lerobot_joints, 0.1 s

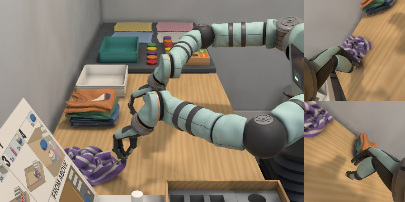R joints 92 36 -76 86 82 -104 127, 612 -63 81, 0 0 -100, 93 -37 0, 30, tips 12 18 104, 18 61 106, 3 61 105. L joints 74 54 -60 86 78 -66 52, 646 181 63, 0 0 -100, -95 31 0, 0, tips 14 -42 101, 18 -45 105, 5 -42 103. Torso joints 189. Base. Camera 573 1171 662, 0 -92 -40, -100 0 0
{"right_j1.pos": 91.7, "right_j2.pos": 35.6, "right_j3.pos": -76.5, "right_j4.pos": 86.1, "right_j5.pos": 82.2, "right_j6.pos": -103.9, "right_j7.pos": 127.3, "right_grip.pos": 38, "right_thumb_x.pos": 12.4, "right_thumb_y.pos": 17.8, "right_thumb_z.pos": 104.3, "right_index_x.pos": 17.9, "right_index_y.pos": 60.8, "right_index_z.pos": 105.6, "right_middle_x.pos": 3.4, "right_middle_y.pos": 61.0, "right_middle_z.pos": 105.4, "left_j1.pos": 73.8, "left_j2.pos": 54.1, "left_j3.pos": -59.8, "left_j4.pos": 86.0, "left_j5.pos": 77.7, "left_j6.pos": -66.3, "left_j7.pos": 51.9, "left_grip.pos": 0, "left_thumb_x.pos": 13.9, "left_thumb_y.pos": -42.3, "left_thumb_z.pos": 101.1, "left_index_x.pos": 17.9, "left_index_y.pos": -45.1, "left_index_z.pos": 105.3, "left_middle_x.pos": 4.9, "left_middle_y.pos": -42.2, "left_middle_z.pos": 103.3, "t1.pos": 189.3, "forward.pos": 0.0, "left.pos": 0.0, "turn_left.pos": 0.0}

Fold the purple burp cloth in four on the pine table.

{"right_j1.pos": 91.8, "right_j2.pos": 35.3, "right_j3.pos": -76.6, "right_j4.pos": 85.8, "right_j5.pos": 82.3, "right_j6.pos": -104.0, "right_j7.pos": 127.4, "right_grip.pos": 38, "right_thumb_x.pos": 12.5, "right_thumb_y.pos": 17.6, "right_thumb_z.pos": 104.3, "right_index_x.pos": 17.9, "right_index_y.pos": 60.9, "right_index_z.pos": 105.6, "right_middle_x.pos": 3.4, "right_middle_y.pos": 61.0, "right_middle_z.pos": 105.4, "left_j1.pos": 73.6, "left_j2.pos": 54.3, "left_j3.pos": -59.7, "left_j4.pos": 86.0, "left_j5.pos": 77.8, "left_j6.pos": -66.0, "left_j7.pos": 51.6, "left_grip.pos": 0, "left_thumb_x.pos": 17.7, "left_thumb_y.pos": -65.3, "left_thumb_z.pos": 86.6, "left_index_x.pos": 16.1, "left_index_y.pos": -22.6, "left_index_z.pos": 92.9, "left_middle_x.pos": 4.3, "left_middle_y.pos": -35.0, "left_middle_z.pos": 99.3, "t1.pos": 189.3, "forward.pos": 0.0, "left.pos": 5.9, "turn_left.pos": 0.0}
